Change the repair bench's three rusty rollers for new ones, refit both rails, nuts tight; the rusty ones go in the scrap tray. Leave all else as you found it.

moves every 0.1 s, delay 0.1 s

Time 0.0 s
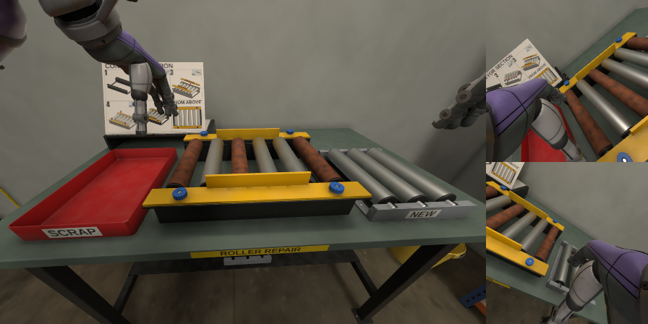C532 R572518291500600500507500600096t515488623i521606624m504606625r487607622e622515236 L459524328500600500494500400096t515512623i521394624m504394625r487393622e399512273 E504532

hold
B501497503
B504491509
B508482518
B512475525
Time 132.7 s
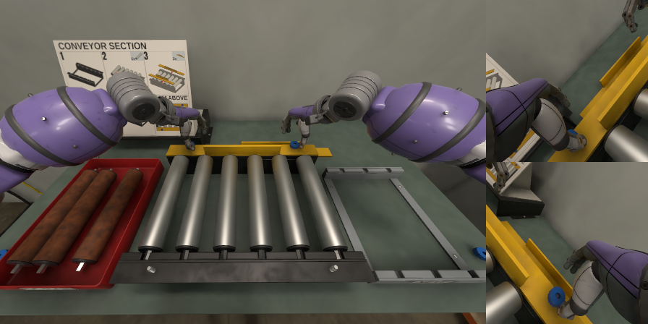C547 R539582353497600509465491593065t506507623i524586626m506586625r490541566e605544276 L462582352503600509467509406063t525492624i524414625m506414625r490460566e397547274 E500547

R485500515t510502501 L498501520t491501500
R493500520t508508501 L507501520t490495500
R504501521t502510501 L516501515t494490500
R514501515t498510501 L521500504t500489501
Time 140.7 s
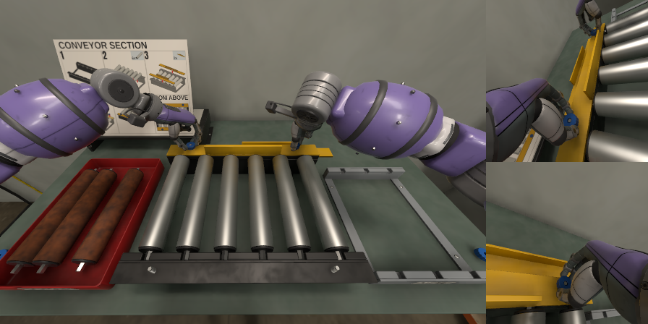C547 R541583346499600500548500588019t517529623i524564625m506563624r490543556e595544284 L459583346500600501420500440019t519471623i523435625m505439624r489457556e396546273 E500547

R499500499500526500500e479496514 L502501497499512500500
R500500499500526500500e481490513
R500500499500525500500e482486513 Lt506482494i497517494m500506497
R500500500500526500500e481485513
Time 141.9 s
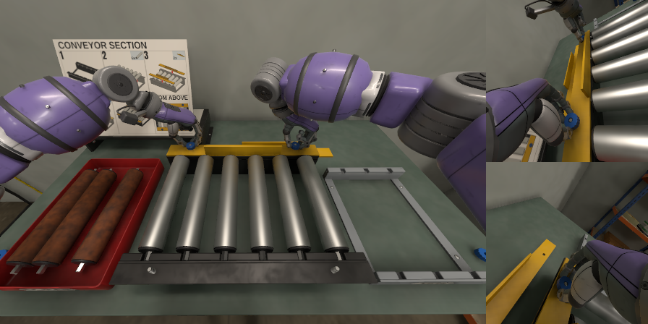C547 R541583346500600500600500502019t515529624i524563625m506564624r490543556e573529297 L459583347501600501413501451014t509467622i523435625m505442623r489457556e398547275 E500547

Lt510481494
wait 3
R500499498 Lt511480493i498519493m501505498
R500499497
Rt504524492m500488495
Lt511481494m500504498
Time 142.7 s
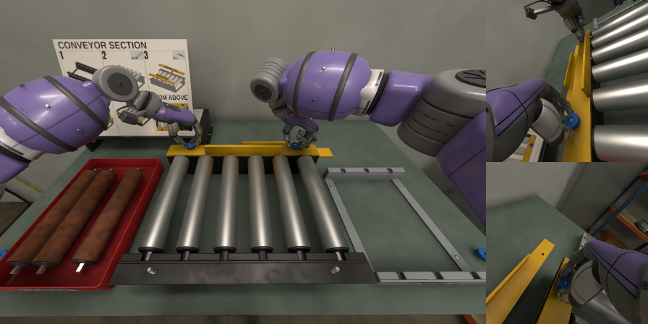C548 R541583346500600500600500501019t515529624i524564625m506563624r490543556e572529297 L458583347500600501413501451014t511468623i524435625m506442623r489457556e398546274 E500547

hold
Lt511483494i496518493
Rt502512497i498493498m500494498e500496500 Li497518494m500503499
Rt499500500i500499500m500499500 Lt512483495e499497500
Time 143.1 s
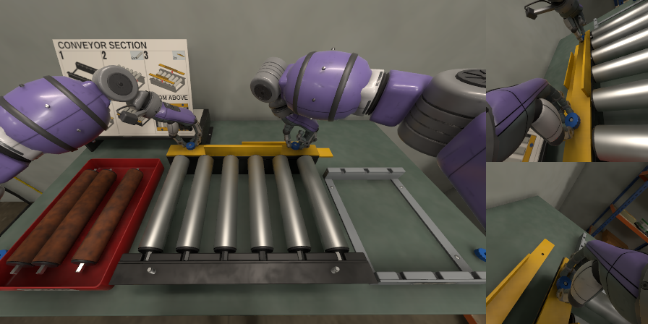C548 R541583346500600500600500501019t516529624i524564625m506563624r490543556e572529297 L458583347500600501413501451014t511468623i523435625m506442623r489457556e398546275 E500547

R500499498500500500500t500499500i500501500m500501500e499493500 Lt512481493m500504498
R500500498500499500500t500499500i500501500m500502500e499492500 Li497519493
R500500498500497500500t500499500i500502500m500502500e501491499 Lt512482494m500503498
R500499499500494500500t500498500i500502500m500503500e502492499
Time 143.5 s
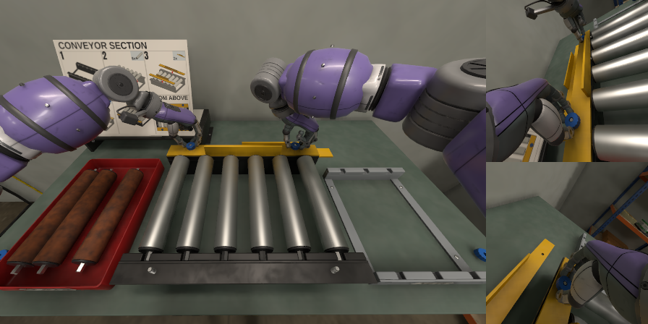C547 R541584346500600500600500503024t516527624i524566625m506566625r490543556e572526297 L458584347500600501413501451015t511468623i524435625m506442623r489457556e398546275 E500547

R500499500500490500500t499492500i500509500m500508500r500499504e504490498
R500499500500484499500t499487500i499514500m500514500r500498506e507484496 Lt513482494
R500499500501478499500t499483500i499517500m500517501r500498507e511481494
R500499500501473499500r500499505
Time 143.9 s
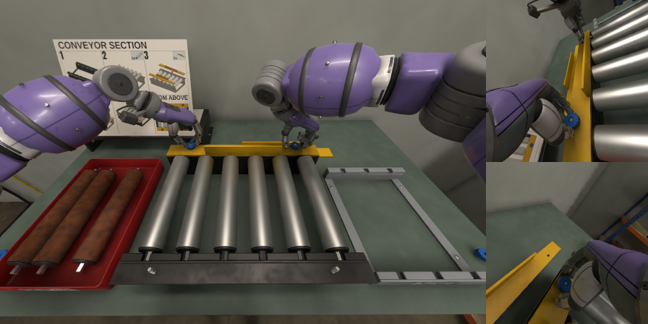C547 R541583346501600500599499517040t515520624i524575626m506574625r490542560e573521296 L458583347501600501413501451015t512468623i524435625m506442623r489457556e398546275 E500547

R500498500500469499500t500493500r500500504 Lt514481493m500504498
R500499500500466499500r500500502e523493489
R500499500501465499500
R500498500501464499500r500500501 Lt514480493i497520492
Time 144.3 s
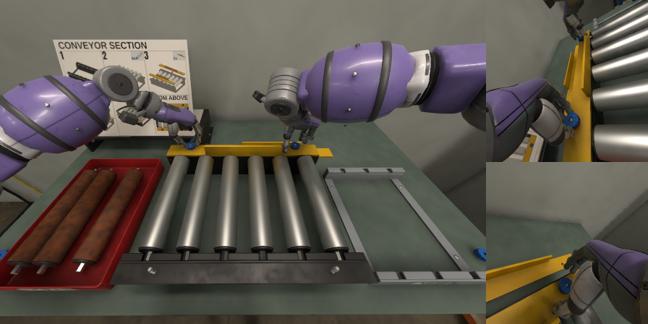C548 R541583347503600502578497563064t515507624i523586625m506586626r490541565e581517293 L458584347501600501413501451015t512468623i524435625m506442623r489457556e398546275 E500547

R500499500501463500500
R500499501502464500500
R500499501502464500500
R500498501502464500500 Lt515479492
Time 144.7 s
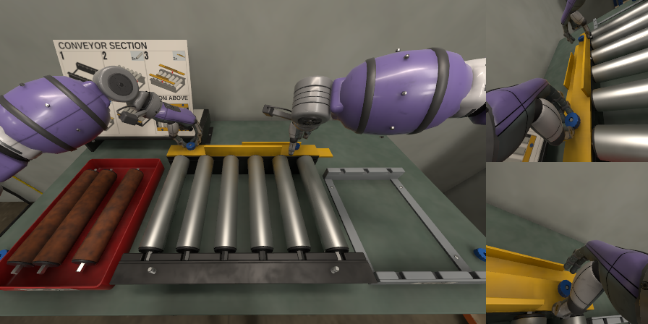C547 R540583348502600505534494594064t515507624i523586625m506586626r490541566e593516286 L458584347501600501413501451015t512468623i523435625m506442623r489457556e398546275 E500547

R500498501501465501500e525502479
R501499500501467501500
R501499500501471501500 Li497521492
R501499501501476501500e511500489 Lt515479492
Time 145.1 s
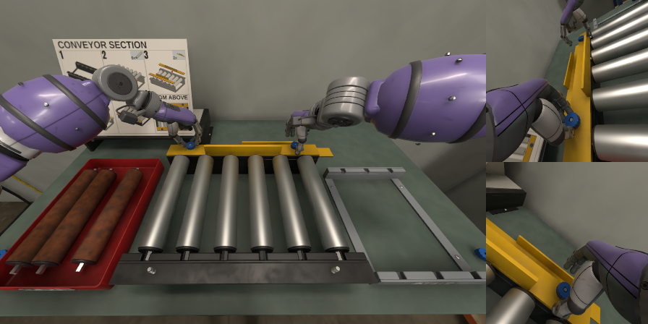C547 R540582348500600508484493598064t515507624i523586625m506586626r490541566e603517278 L458583347500600501413501451015t512468623i523435625m506442623r489457556e398546275 E500547

R501499501501483501500
hold
R500500499500498501500
hold
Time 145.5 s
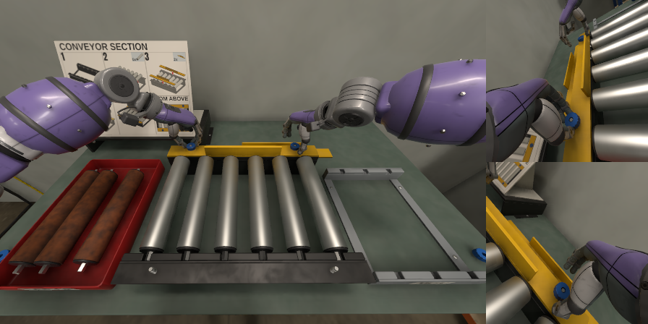C547 R540583349497600508465491593064t515507624i523586625m506586626r490541566e606519275 L458584347500600501413501451015t512468623i522435625m506442623r489457556e398546275 E500547

hold
hold
R501500497499494499500t500506500i500495500m500494500
R501500496498488499500t500512500i500489500m500489500
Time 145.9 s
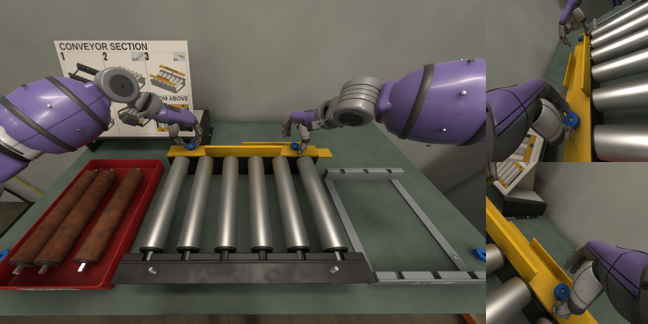C547 R540583349497600508464491593063t515507624i523586625m506586626r490541566e607519275 L458584347500600501413501452015t512468623i522435625m506442623r489457556e398546275 E500547

R502500497498484500500t500512500i500488500m500488500
R502500497499482500500t500511500i500488500m500487500
R502500497499481499500t500506500i500488500m500487500
R501500497498480499500t500498500i500494500m500495500
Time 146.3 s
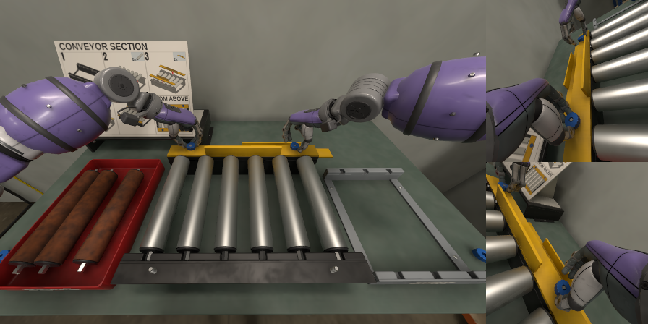C547 R540584348496600505443494582036t515520624i523571626m506570626r490541566e607519274 L458584347500600501413501452015t512468623i522435625m506442623r489457556e398546275 E500547

R501500497498480499500t500504499i500500499m500500498r500500499
R501500497499480499500t501519496i499493498m500493497r500500497
R501500496499481498500t502529492i499487496m500487495
R501500496499481498500t502527492i499487497r500500497
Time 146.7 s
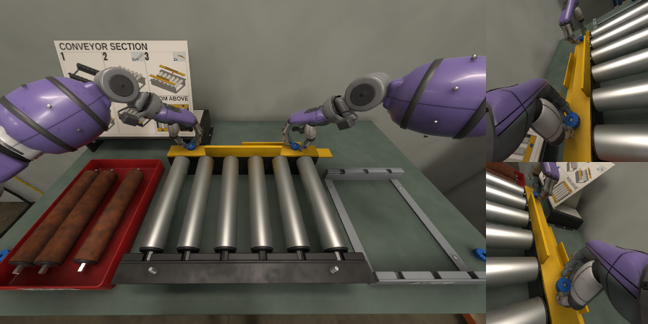C547 R541584347498600502422497562022t516526624i523564624m506563624r490541564e607522275 L458584347500600501413501452015t512468623i522435625m506442623r489457556e398546275 E500547

R500500497499482498500t502525492i499488497m499489496r500500497
R500500496499485499500e494502507
R500500497499491499500i498488496r500500497e496500504
hold
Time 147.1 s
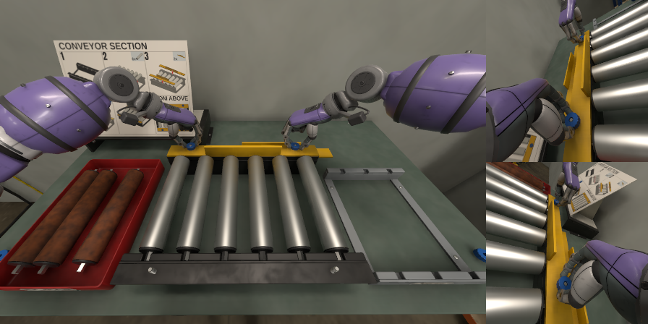C548 R541583347499600500410499543019t515528624i524563625m505562624r490541561e605523277 L458584347500600501413501452015t512468623i522435625m506442623r489457556e398546275 E500547

R500500497500499500500m500488495r500501497
hold
hold
R501500497500501499500r500501498
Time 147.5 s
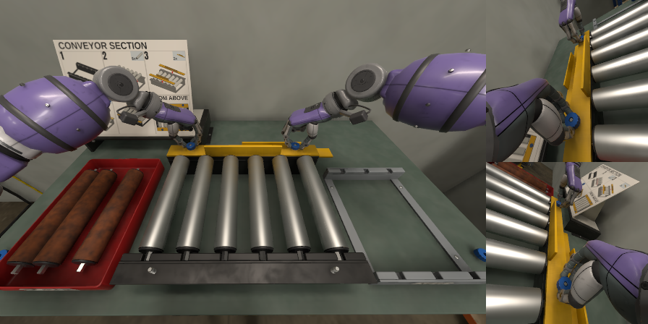C548 R541583347499600500409499541019t515528624i523563625m505562624r490542558e605524278 L458584347500600501413501452015t512468623i522435625m506442623r489457556e398546275 E500547

R501500497500507499500
R501500497500514499500
R501500498500519500500
R501501498500523500500e503486494 Le499501499
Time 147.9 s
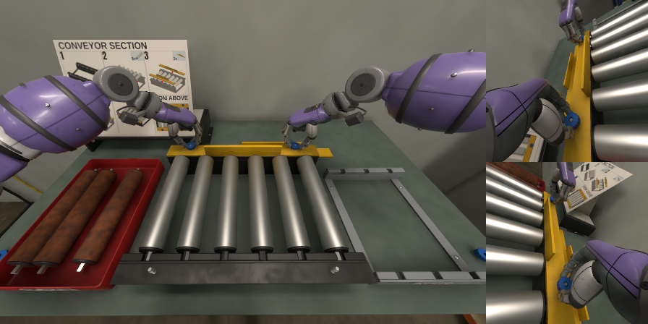C548 R541583347500600500413500550019t514528624i523563625m505562624r490542556e606523277 L458584347500600501413501452015t512468623i522435625m506442623r489457556e398546275 E500547

R501500498500525500500
R501500498500525499500 Lm499503499
R501500498500525499500t506524491r500501500
R501500498500525500500
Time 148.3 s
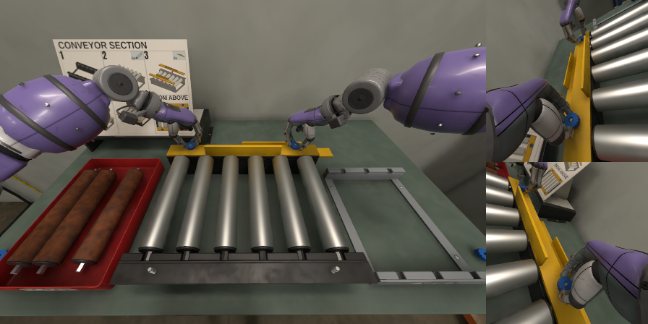C547 R541583346500600500438500578019t512528623i524562624m505562624r490543556e606517275 L458583347500600501413501452015t512468623i521435625m505442623r489457556e398546275 E500547

R502500498500525500500
R502500498501525500500t508523492e495492503
R501500498501526499500
R501500498500526499500
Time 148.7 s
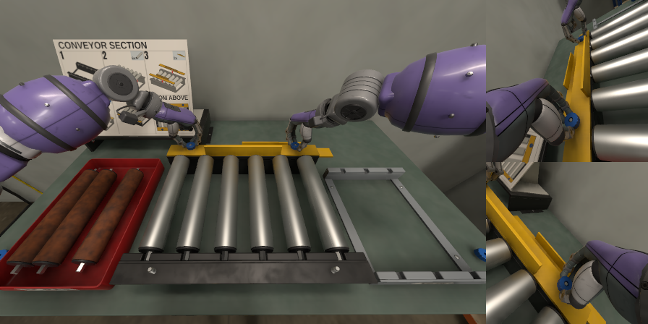C547 R541583346500600500468500595019t512529623i524563625m505563625r490543556e605514275 L459583347501600501412501452015t512468623i521435625m505442623r489457556e398546275 E500547

R501500498500526500500t510523492i497488496m500486494
R502500499501525500500
R502500499501526500500
R502500498500525499500e485496512
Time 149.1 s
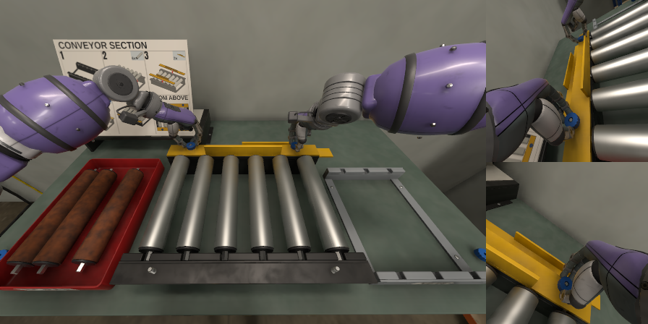C547 R541583346500600500503500600019t511529623i524562624m506564625r490543556e601513279 L459583347501600501412501452015t512468623i521435625m505442623r489457556e398546275 E500547

R502500498500523499500t512523492 Lm500502500
R503500498500519500500t514523492m499484493
R504499498500512500500
Rt507522492m499482492
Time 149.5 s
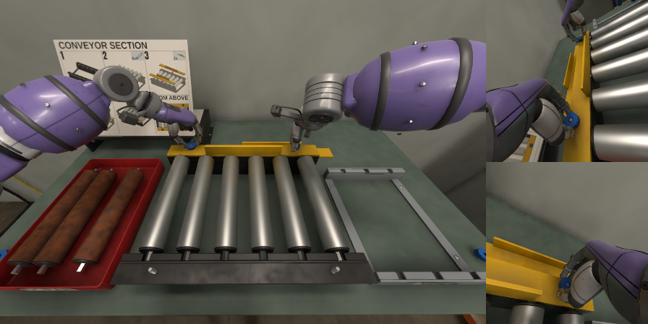C548 R540583346499600500530500595017t519531623i523561624m506565625r490543556e596512283 L459584347501600501412501452015t512468623i521435625m505442624r489457556e398546275 E500547

R505500497t498516494
Lt514480493i499520492m500501499
Rt497512496i499493497m500486494 Lt511485496i500515495
Rt500504499i500498499m500495498 Lt504495499i500505499m500501500
Rt501500500i500501500m500501500 Lt500501500i499500500m500500501
Rt501499500i500501500m500501500 Li499499500m500499500
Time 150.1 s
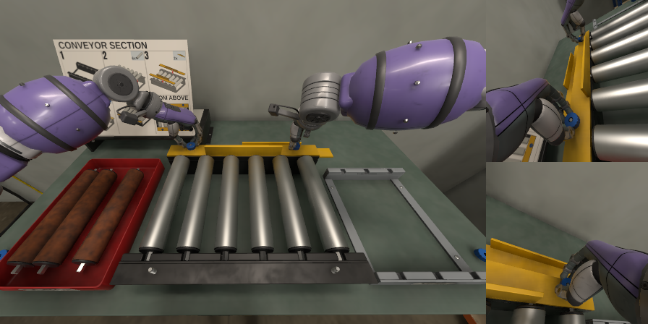C548 R540583347500600500532501595015t522533623i523560624m505566625r490543556e595512284 L459584347501600501413501452016t512469623i523434625m505442623r489457556e398546275 E500547

Rt500498500i499501500m500501500 Lt502502500i499499500m500498500
Rt499498500i499500500m500501500 Lt502502500i500498500m500497500
R503500499501501500500t497494501i499503500m500504500r500499501 Lt502506500i500495499m500492500r500501502
Rt493492501i499505500r500499505 Lt503507501i501494500m501488501r500501505
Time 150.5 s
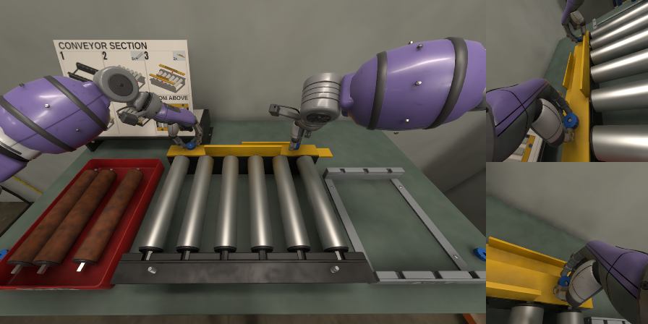C547 R541584346500600499533501595021t524531623i524565625m505568625r490543556e595512284 L459584346501600501413501451021t511472623i521432626m504440624r489457556e398546275 E500547

Rt492491501i500506500m501502500r500499505 Lt503505501i502496500m501488501r501501505
Rt494496501i500505500r500499505 Li502500500m502494501r501501506
R500498500i500502500r500499505 L500499501t501500500i501502500m501500500r500501505
R500493500r500499504 L500492500m501502500r500501504
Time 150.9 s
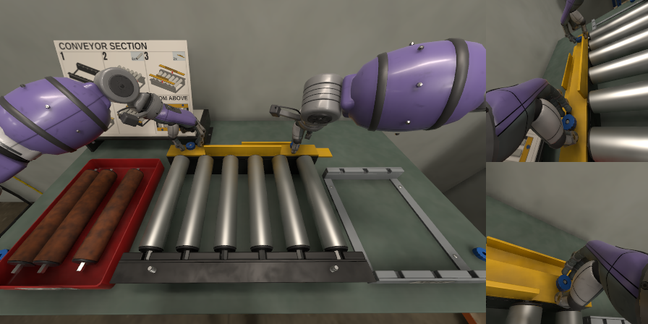C547 R541584346500600500533500594034t516522624i523572625m506571626r490542561e595512284 L459584346500600500413500451037t515478624i523427625m505427625r490459562e397546275 E500547

R500486501500499500500i500499500r500499503e500491497 L501484500500499500500
R503477504500496500500e504488493 L506477502500495500500
R507473510500491500500e508490490 L514476504500489500500
R516478523499481500500e513496488 L529481507500478501500
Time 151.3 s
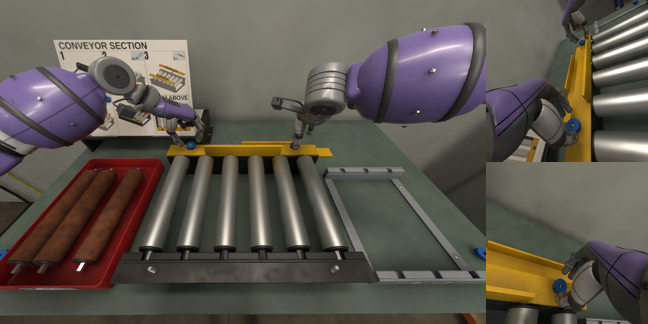C547 R542578347500600500531500595034t515522625i523572625m506571626r490540566e596509283 L460578346500600500414500449034t515478624i523429625m506428625r490460566e398544276 E500547

R522489535499475500500 L544491510500468501500
R520501544500480500500 L553496514500461500500
R514510547501488500500 L557498515500457499500
R506519536 L556497516501457500500
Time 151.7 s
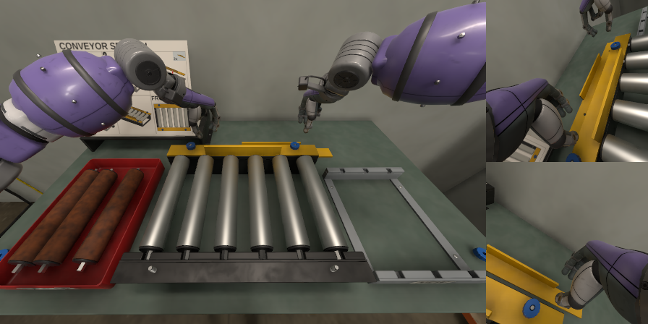C547 R548572358500600499506501600034t515522625i523572625m506571626r490540566e599510281 L473573350499600500437499423034t515478624i523429625m506428625r490460566e406541284 E500547

R503527523e487515514 L556498519501459500500
R501530510e492513509 L549501529501470500500
R500529503e497511504 L538507537501483501500
R499528500e499511504 L524518534501492501500
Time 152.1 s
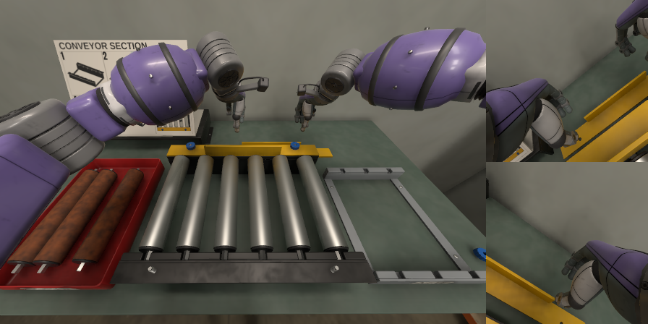C547 R551582371500600500499500600034t515522625i523572625m506571626r490540566e593516286 L499572360500600499494499400034t515478624i523429625m506429625r490460566e432538297 E500547

R499528500500499500500 L514527526
R500524500 L506531514
R500517500 L502530505
R500509499 L500530500
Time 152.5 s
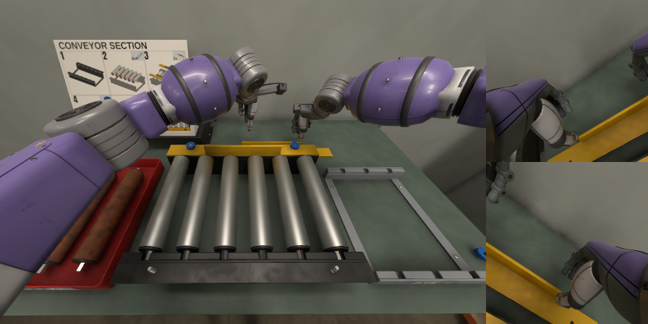C547 R551593371500600500498500600034t515522625i523572625m506571626r490540566e592521288 L506581371500600500502500400034t515478624i523429625m506429625r490460566e447541299 E500547

L499530500
L499525500
L500519500e500506498
L500511500
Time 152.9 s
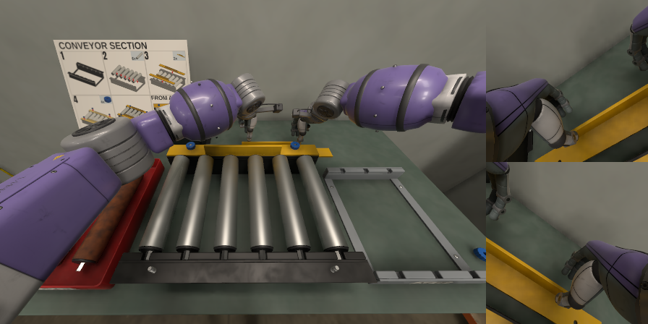C547 R551595371500600500498500600034t515522625i523572625m506571626r490540566e592522288 L506593371500600500502500400034t515478624i523429625m506429625r490460566e447547298 E500547

hold
hold
hold
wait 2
R500500501
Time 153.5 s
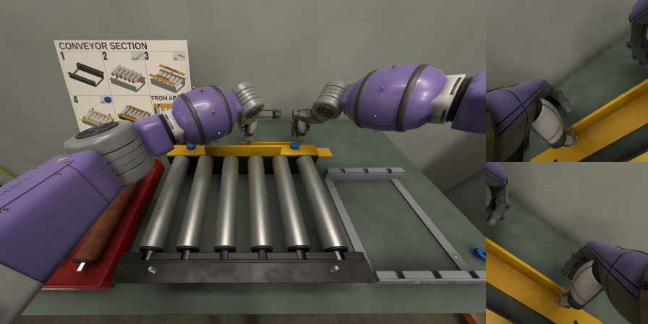C547 R551596371500600500498500600034t515522625i523572625m506571626r490540566e592523288 L506596371500600500501500400034t515478624i523429625m506429625r490460566e447548298 E500547

R500500502
hold
hold
hold
R499505500500501500500t500506500i500496500m500495500 L499504499t500496500i500505500m500504500
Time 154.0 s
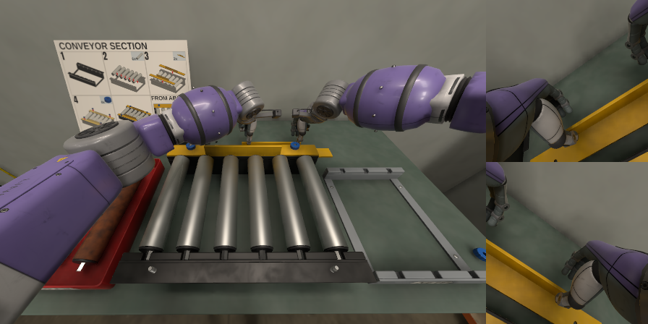C547 R551596372500600500498500600034t515522625i523572625m506571626r490540566e592523288 L506596371500600500501500400034t515478624i523429625m506429625r490460566e447548298 E500547

R497510499 L498509499
R497516499t500505500i500496501m500494500 L498516499499501500500i500505500m500504500
R498519500t500505500i500496501m500494500 L498519500t500497500i500505500m500504500
R499518500t500505500i500495500m500494500 L499517500t500497500i500505500m500504500
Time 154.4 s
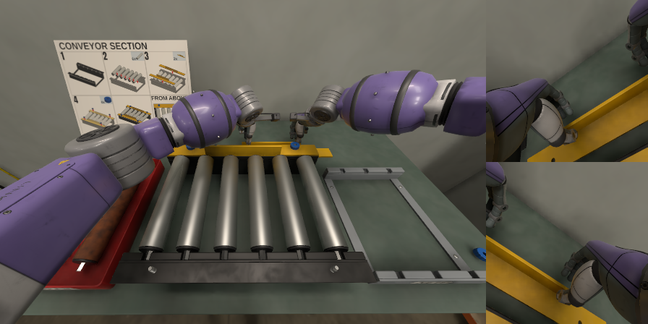C547 R550598371500600500499500600025t515527625i523568625m506567626r490540566e591525289 L505598371500600500501500400027t515474624i523433625m506432625r490460566e447550298 E500547

R500513500i500493500m500494500 L500512500t500497500i500505500m500504500
Rt500505500i500493500m500494500 L500507499t500497500i500505500m500504500
R500502500t499505500i500494500m500494500 Lt500497500i500505500m500504500
Rt499505500i500493500m500494500 L500500500t500496500i500505500m500504500
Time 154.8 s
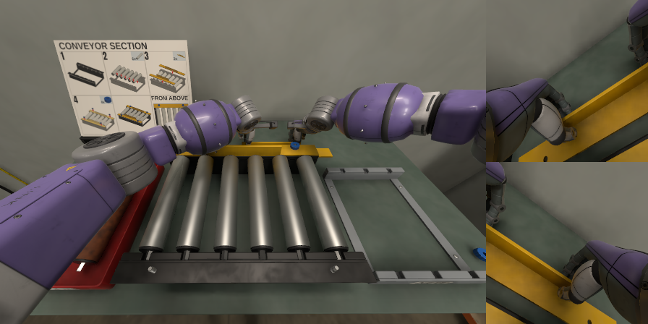C547 R550605371500600500499500600011t516533625i523561626m506558626r490540566e590528289 L505605370500600499501499400018t515471624i523440625m506437625r490460566e447552297 E500547

Rt500505500i500493500m500494500 Lt500496500i500505500m500504500
Rt500501499m500498499 Lt500496500i500506500m500505500
Rt503523490i498489494m499489493r500500499 Lt500496500i500500499m500505500
Rt506543474i495480488m498480486r500500497 Lt500496500i500499499m500505500
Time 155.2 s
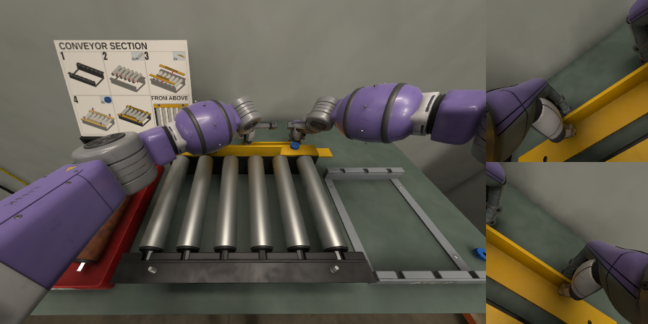C547 R549605371500600500499500600003t515536625i524554627m507554627r490540566e590528290 L505605370500600500501500400008t515466624i524445626m506443625r490460566e447552297 E500547

Rt510554459i493473483m497473481 Lt500496500m500505500
Rt510552460i493474484r500500497 Lt500491498i499505499m500504498
Rr500500497 Lt504470486i497516494m498515491r500500498
Ri493473484m497473481 Lt507454469i494525487m497524483r500500497
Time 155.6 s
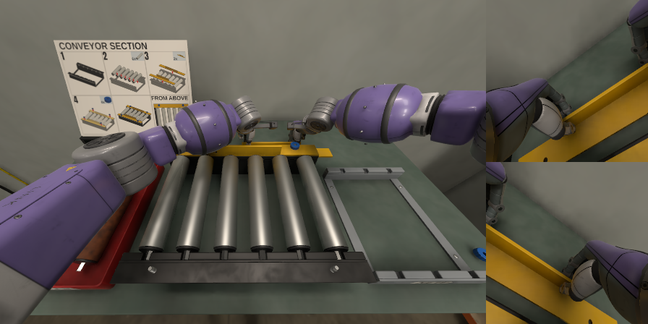C547 R549605371500600500499500600000t515539624i524553625m506553625r490540563e590528290 L505605370500600500501500400003t515463625i524445625m507446626r490460566e447552297 E500547

Rt510551461r500501497 Lt509450461i493527484m496526480r500500497
R500498500 Lt509449461i492528484m494528480r500500497
Lt509450462r500500497
Rr500501497 Li492529483r500500497
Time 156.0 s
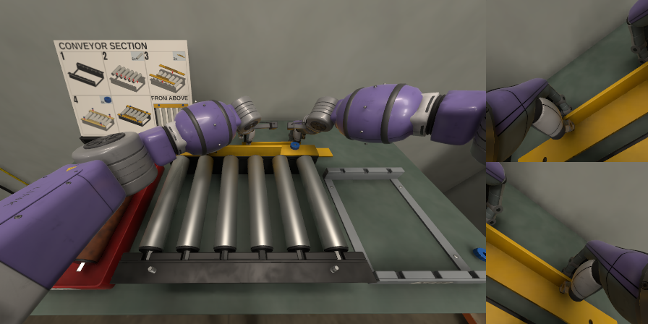C547 R549605371500600500499500600000t515539623i524553625m506553625r490541559e590528289 L505605370500600500501500400000t515460623i524447625m506446625r490460562e447552297 E500547

Lr500499497
hold
Lr500499498
R500494500e500495500 L500496500
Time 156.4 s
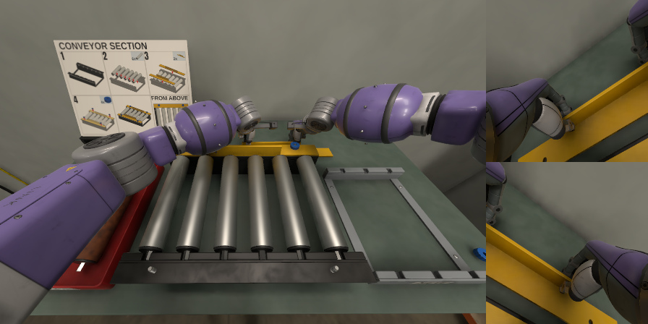C547 R549605371500600500499500600000t515539623i524553625m506553625r490542556e590528289 L505605370500600500501500400000t515461624i524447625m507447625r490459558e447552297 E500547

R500487500e501490499 L500488500500500500500r500499498
R500474500e503484497 L500474500
R500459500e505479495 L500460500
R500448500e506476494 L500449500
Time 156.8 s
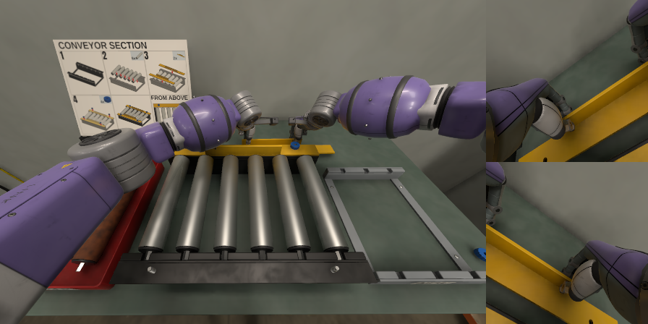C547 R550600371500600500499500600000t515539623i524553625m506553625r490542556e591524289 L505600370500600500501500400000t515461624i524447625m507447625r490458556e446550297 E500547

R499445499e504476493 L499445499
R500447497e505475491 L499447497
R500453491e506479491 L500453491
R500461479e513481485 L500462479
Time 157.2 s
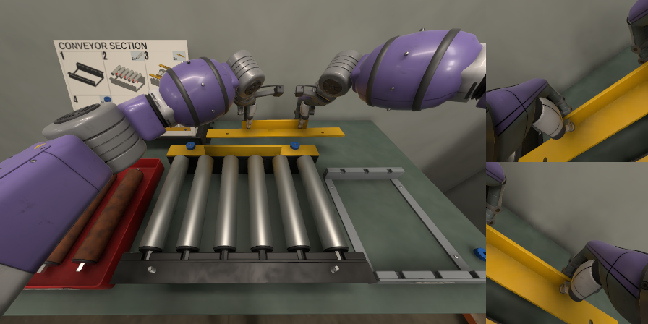C547 R550578371500600500499500600000t515539623i524553625m506553625r490542556e593514286 L505578370500600500501500400000t515461624i524447625m507447625r490458556e445540299 E500547

R499478461e522485477 L499478461
R493493448e524491476 L493494448e470502495
R482501443e519495480 L483501443e462506491
R470505445e508495490 L470506445e457509487
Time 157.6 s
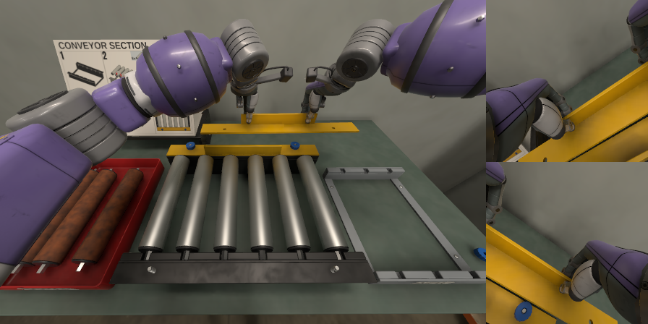C547 R549568356500600500499500600000t515539623i524553625m506553625r490542556e601508277 L504568356500600501501501400000t515461624i524447625m507447625r490458556e437536299 E500547

R459509449499501500500e495495502 L459509449e451510481
R456509456e486494511 L456509455e451508477
R457509459e481493515 L457510458e455507475
R465506466e481494514 L466508466e463505477
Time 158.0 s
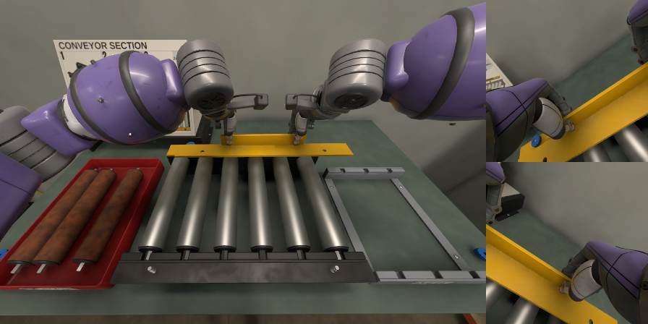C547 R534571335500600501499499600000t515539623i524553625m506553625r490542556e601506277 L489571334500600501501501400000t515461624i524447625m507447625r490458556e417540291 E500547

R476504476e485496511 L476506476e476502483
R487503487e490498507 L487503487
R495501495500500501500e497499502 L495501495
L499500499
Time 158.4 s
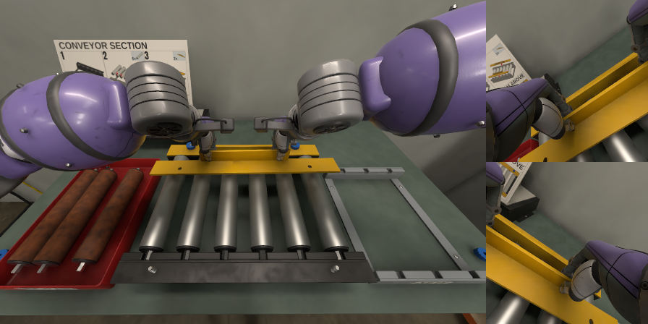C547 R523573324500600500500500600000t515539623i524553625m506553625r490542556e594504282 L478573323500600500501500400000t515461624i524447625m507447625r490458556e406541283 E500547

R500499501
hold
B496500500
B487500500
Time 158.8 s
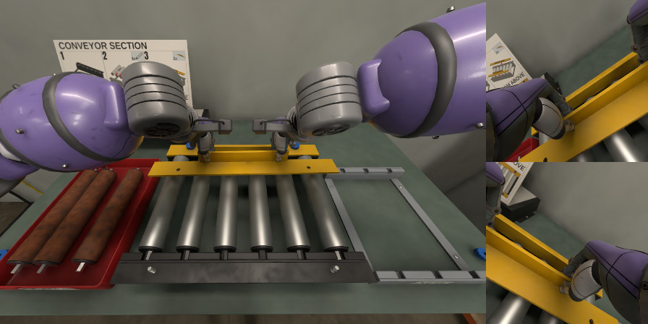C547 R522573324500600500499500600000t515539623i524553625m506553625r490542556e594504282 L478573323500600500501500400000t515461624i524447625m507447625r490458556e405541283 E500547

B473500500
B459500501
B447500501
B441500501
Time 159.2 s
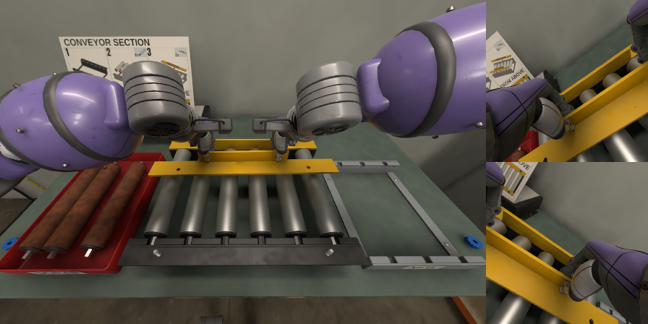C548 R522573324500600500499500600000t515539623i524553625m506553625r490542556e594504281 L478574323500600499501499400000t515461624i524447625m507447625r490458556e405541282 E500547

B438500501
B439499501
R500499500 B443499500
B451500500
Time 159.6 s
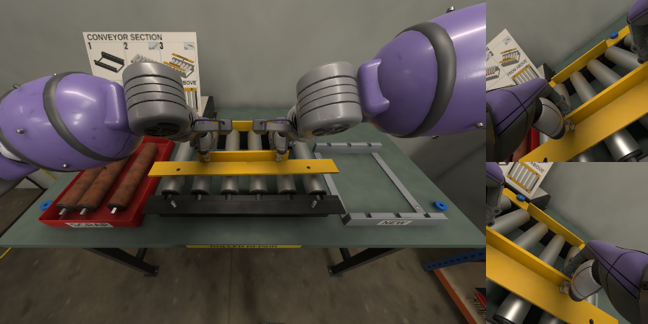C547 R522573324500600500499500600000t515539623i524553625m506553625r490542556e595504282 L478573323500600500501500400000t515461624i524447625m507447625r490458556e405541283 E500547

B462500500
B475500501
hold
hold
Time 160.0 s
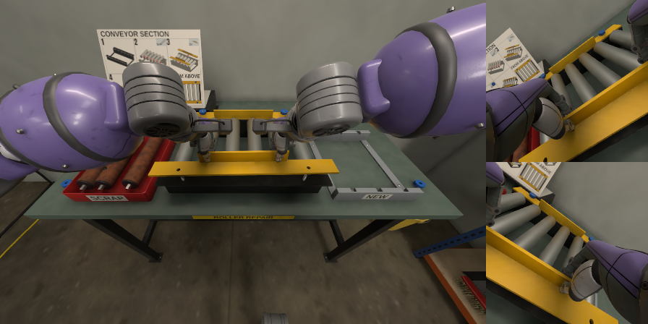C547 R522573324500600501499499600000t515539623i524553625m506553625r490542556e595504282 L478573323500600500501500400000t515461624i524447625m507447625r490458556e405541284 E500547

hold
hold
hold
hold
